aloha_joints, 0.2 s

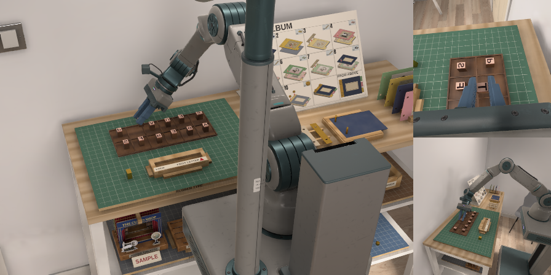R joints -1 56 7 84 51 50 58, 648 209 901, -1 67 -74, 100 1 0, 20. Torso joints 570. Base. Camera -822 493 1932, 76 -26 -60, -33 -94 -1
[-0.020, 0.970, 0.123, 1.458, 0.882, 0.879, 1.009, 0.18, 0.570, 0.000, 0.000, 0.000]

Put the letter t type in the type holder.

[0.053, 0.868, 0.147, 1.653, 0.908, 0.846, 0.905, 0.00, 0.570, 0.000, 0.000, -0.001]
